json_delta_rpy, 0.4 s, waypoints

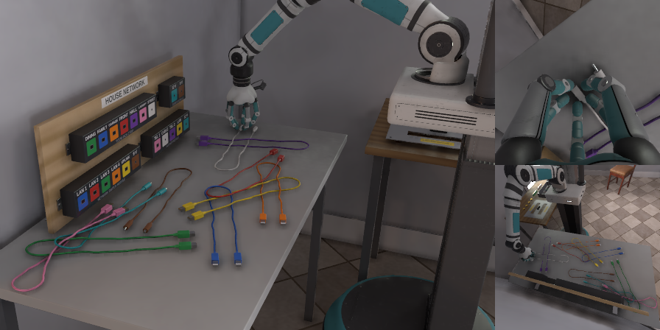R 687 -120 22, 1 -9 -100, -11 99 -9, 30, tips 0 -23 146, 22 -7 147, 14 18 146, -14 18 146, -22 -7 146. Base. Camera 48 1621 707, 30 -86 -41, -94 -34 3

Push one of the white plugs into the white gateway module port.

{"arm": {"position": {"x": 0.7, "y": -1.9, "z": -10.0}, "rotation": {"roll": 1.5, "pitch": -0.1, "yaw": -0.1}, "thumb": {"thumb_x": 0.0, "thumb_y": -0.2, "thumb_z": 0.5}, "index": {"index_x": -0.3, "index_y": -0.3, "index_z": 0.3}, "middle": {"middle_x": -0.1, "middle_y": 0.5, "middle_z": 1.0}, "ring": {"ring_x": 0.2, "ring_y": 0.6, "ring_z": 1.0}, "little": {"little_x": 0.0, "little_y": -0.4, "little_z": -0.6}}}
